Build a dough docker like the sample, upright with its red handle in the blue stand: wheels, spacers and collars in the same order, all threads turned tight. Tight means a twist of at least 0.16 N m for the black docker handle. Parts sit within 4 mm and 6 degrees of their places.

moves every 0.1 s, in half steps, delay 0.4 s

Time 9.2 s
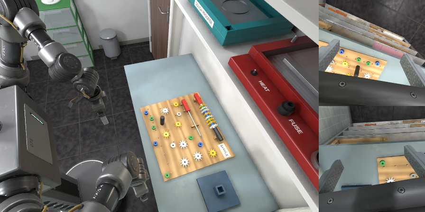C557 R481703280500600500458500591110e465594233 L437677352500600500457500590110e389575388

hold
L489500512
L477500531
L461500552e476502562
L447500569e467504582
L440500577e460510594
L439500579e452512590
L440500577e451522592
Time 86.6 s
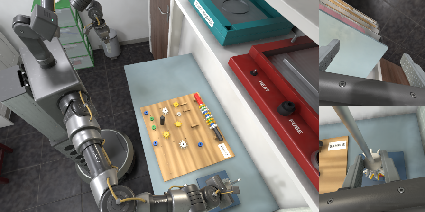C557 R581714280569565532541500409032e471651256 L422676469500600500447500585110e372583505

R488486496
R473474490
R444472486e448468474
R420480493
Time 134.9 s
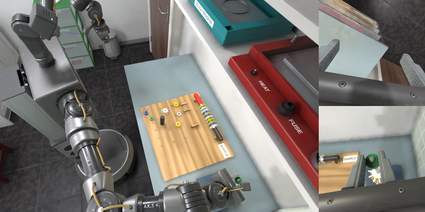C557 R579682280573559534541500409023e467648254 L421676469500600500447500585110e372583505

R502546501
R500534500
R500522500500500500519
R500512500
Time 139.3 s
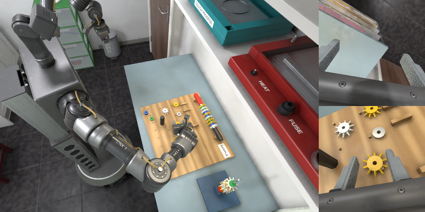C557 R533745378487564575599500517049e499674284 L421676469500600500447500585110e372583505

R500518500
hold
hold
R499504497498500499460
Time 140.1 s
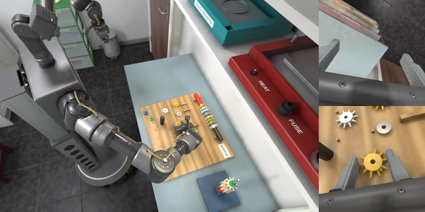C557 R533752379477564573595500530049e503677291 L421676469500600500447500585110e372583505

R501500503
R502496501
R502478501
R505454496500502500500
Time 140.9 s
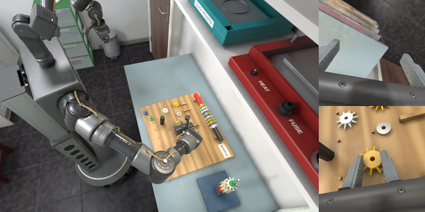C557 R533748378478565573596500528031e502675290 L422676470500600500447500585110e372583505

R541432424503538499500
R542434423503540499500
R541434424503540499500
R542432423503540499500
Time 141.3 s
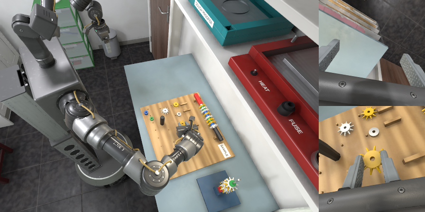C557 R539732366494564577600499508031e494667276 L421676469500600500447500585110e372583505

R543434421503538499500
R542434418503538499500
R541432420503538499500
R540434422501540498500
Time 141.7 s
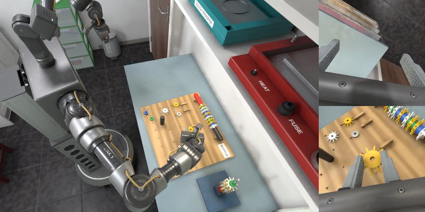C557 R548718350517563576598499479031e483660264 L421676469500600500447500585110e372583505

R541434420501540498500
R539434419501538498500
R540432417503538499500e473494483
R540434417502540501500
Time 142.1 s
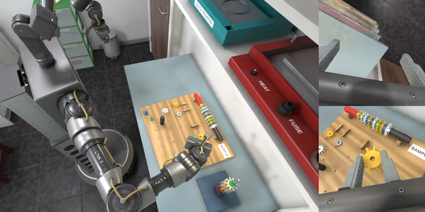C557 R556706335535561571590499456031e475655258 L422676469500600500447500585110e372583505

R540434417500540500500
R540434417501540498500
R541432415501540498500
R539438414501538498500
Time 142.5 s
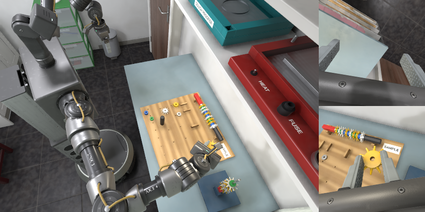C557 R565691315556560557571500430031e467652254 L421676469500600500447500585110e372583505

R539458414500530500500
R538482416500520500500
R533502427
R524510443
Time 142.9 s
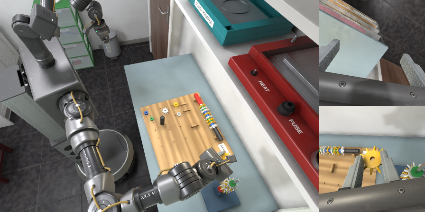C557 R572678300569559542552500415031e466650253 L421676469500600500447500585110e372583505

R514508469
hold
R500498500
hold
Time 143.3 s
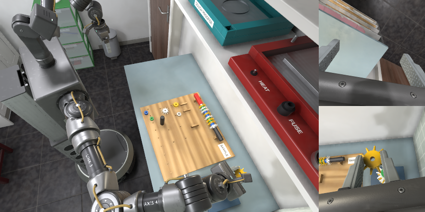C557 R580676282573559534542500409031e469650255 L422676469500600500447500585110e372583505

hold
R496502498
R493504496
R492504498
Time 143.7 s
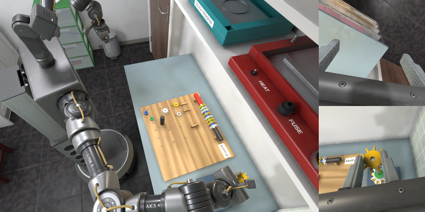C557 R580676281573559533541500409031e470651255 L421676470500600500447500585110e372583505

R494506499
R497510501
R497512501
R496512498
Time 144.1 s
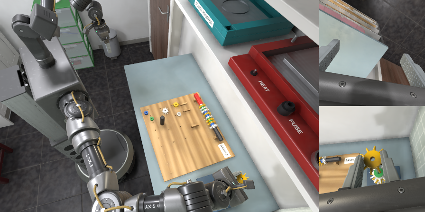C557 R580677280573559533541500409031e469650255 L422676469500600500447500585110e372583505

R496510498
R498510499
R497510501
R497510501
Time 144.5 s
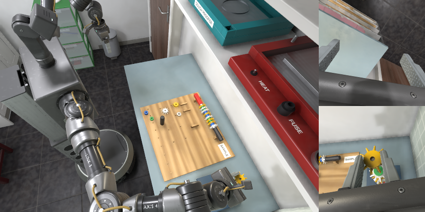C557 R579679280573559533541500409031e467650254 L422676469500600500447500585110e372583505

hold
R500502500
hold
hold
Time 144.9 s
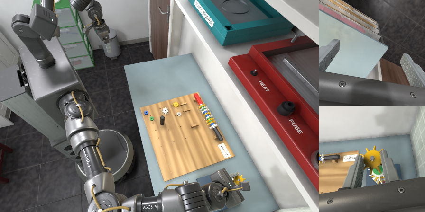C557 R578681280573559533541500409031e466650253 L421676469500600500447500585110e372583505

R502520501496502507500
R502542501495502513500
R504558502496500512500
R504560500
R503548499
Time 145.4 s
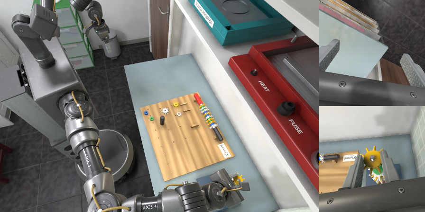C557 R578682280573559533541500409031e466650253 L422676469500600500447500585110e372583505

R500532500500500500518
R497514501
hold
R500500500
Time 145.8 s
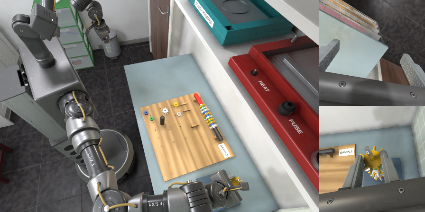C557 R579692280569565532541501409031e469651255 L422677470500600500447500585110e372583505

R498498499
R488486493
R471474491e475496487
R441476495500496500500e450492475
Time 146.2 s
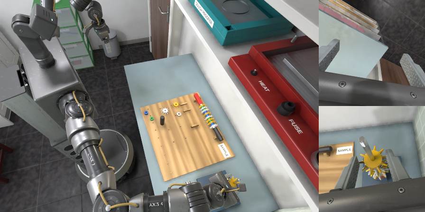C557 R579696280569565532541501409049e469651254 L421676469500600500447500585110e372583505

R420488509500490500500
R419512540500480500500
R432532575500472500500
R442544594500466500500
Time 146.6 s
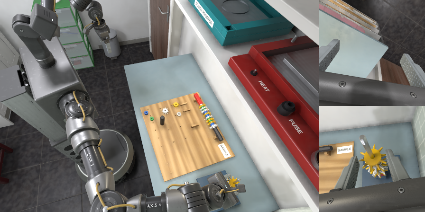C557 R575693279569565532541501409049e463650252 L422677469500600500447500585110e372583505

R446546596500466500500
R444546595502466501500e500510500
R442542594502466501500e504510500
R441542593500464500500e513510505
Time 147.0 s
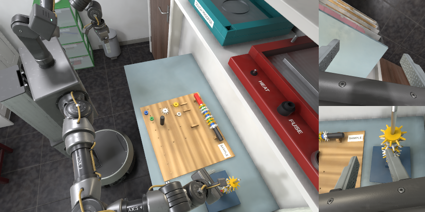C557 R561695287565565539552500415049e455648248 L421676469500600500447500585110e372583505

R440544595500464500500
R442544594502466501500
R442546591502466501500
R442542591500466500500
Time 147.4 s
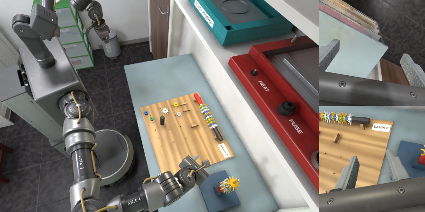C557 R550705306554565554571500429049e454649248 L422676469500600500447500585110e372583505

R442542591500468500500
R442544591500466500500
R440544590500466500500
R441542589502466501500
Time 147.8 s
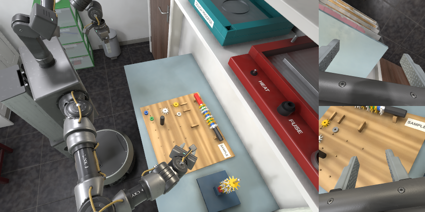C557 R537715328537565567587500451049e460651250 L422677469500600500447500585110e372583505

R441544589502466501500
R441542589500466500500
R441540589500468500500
R444540583500470500500
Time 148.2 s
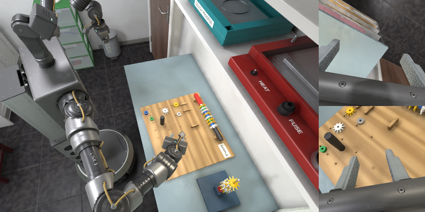C557 R526723345522565573596500471049e468654254 L421676469500600500447500585110e372583505

R452534572500474500500
R470522543500482500500
R488506514
hold
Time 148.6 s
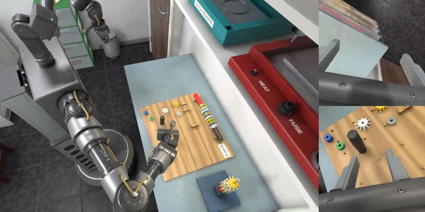C557 R514732364504564576600500494049e480660262 L421676469500600500447500585110e372583505

hold
hold
R502502501
Re504494502 L500496500
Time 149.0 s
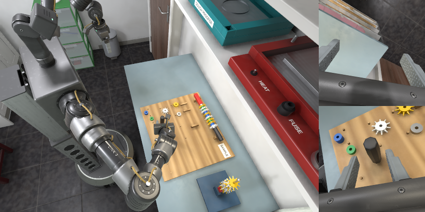C557 R507737374494564576600500508049e487665268 L422677470500600500447500585110e372583505

Re504490505 L500490500e498492499
Re504488505 L500482500e500484500
Re504486505 L500478500e502478501
Re505484507 L500476500e502474501
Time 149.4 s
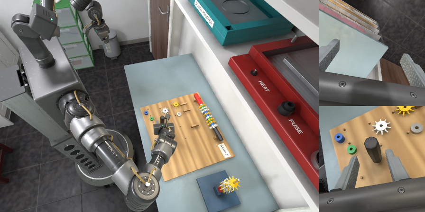C557 R507737373494564576600500507049e487665269 L421676469500600500447500585110e372583505

Re507482508 L500472500e500470500
Re508480511 L499466502e500466500
R500502500e508478511 L497462501e500462500
Re509476512 L498460499e502460501
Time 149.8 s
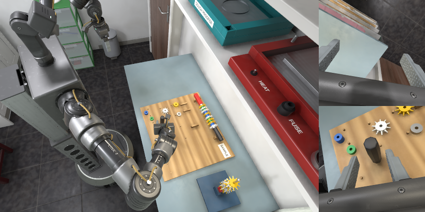C557 R507737373494564576600500507049e488662270 L422673469500600500447500585110e372578505

Re509476514 L500458500e502458501
Re509476514 L500458500e500456500
Re507478513 L500456500e498456499
Re507478513 L500454500e498456499
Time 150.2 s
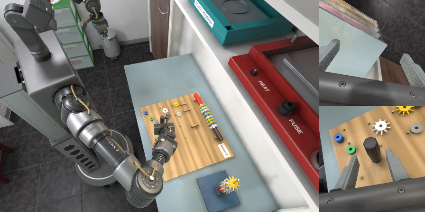C557 R507737373494564576600500508049e490657272 L421665470500600500447500585110e372571505

Re507478513 L500454500e498456499
Re508478515 L500454500e500456500
Re506478515 L500456500e502456501
Re505480516 L500460500e502456501
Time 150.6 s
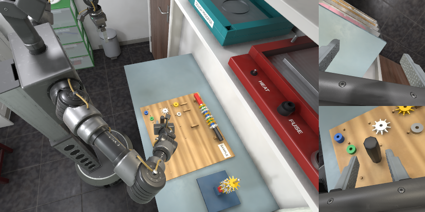C557 R507737374494564576600500508049e491653274 L421657469500600500447500585110e372564505

Re505480516 L500464500e504458502
R500498500e504482514 L500466500e502464501
Re503486511 L500468500e500470500
Re501488510 L497472501e498474499
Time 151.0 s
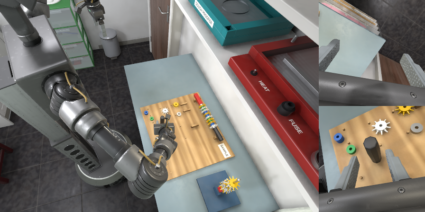C557 R507737373494564576600500508049e493649277 L422648469500600500447500585110e372555505

Re501490507 L497478501e500478500
L500484500e500484500
L500488500e500490500
R500498500 Le500494500
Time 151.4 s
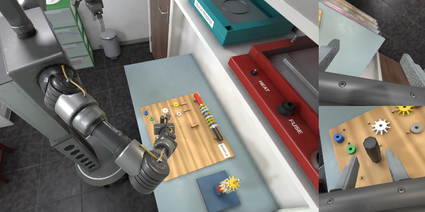C557 R507737373494564576600500508049e494646280 L422640469500600500447500585110e372547505

hold
hold
R499512515500500500494
R500524530
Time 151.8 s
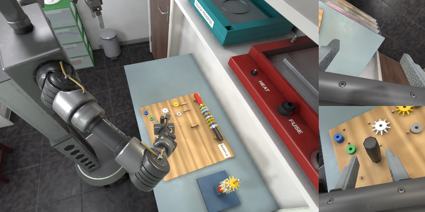C557 R507737373494564576600500507049e494644282 L421637469500600500447500585110e372543505

R500530538
R501528537
R499522527
R499516518
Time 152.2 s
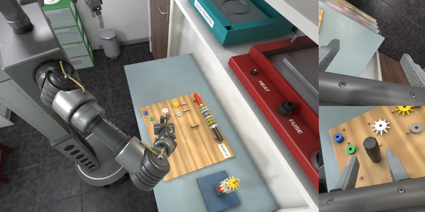C557 R507738374494564576600500507049e494645283 L421637469500600500447500585110e372543505

hold
R499502502
hold
R499500502501500498460
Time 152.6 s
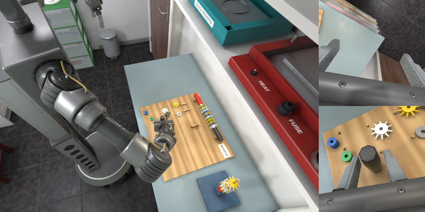C557 R507744382494564576600501508043e496651290 L422637470500600500447500585110e372543505

R499500502501500498460
R500500500500500500460
R500498500500500500470
hold
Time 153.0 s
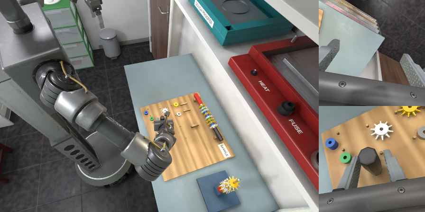C557 R507745383494564576600500507043e496652290 L421637469500600500447500585110e372543505

hold
R500488500
R500468500
R508452486
R520448459
